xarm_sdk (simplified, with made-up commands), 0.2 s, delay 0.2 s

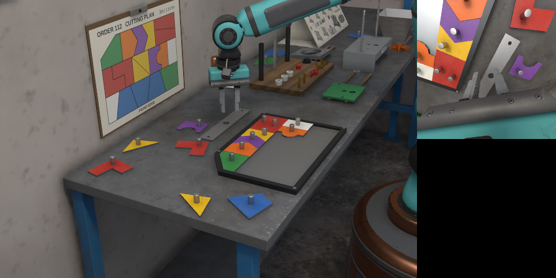R 659 232 855, 0 0 -100, 88 47 -1, 30. Base. Camera 187 1612 1465, 33 -84 -44, -94 -35 -4
arm.set_servo_cartesian([658.8, 231.9, 854.6, -179.6, 0.1, 118.2])
arm.set_gripper_position(229)
base.move(0.0, 0.0, 0.0)

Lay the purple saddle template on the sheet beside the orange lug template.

arm.set_servo_cartesian([746.0, 240.1, 845.0, -180.2, 0.1, 119.6])
base.move(-0.1, 0.0, 0.0)
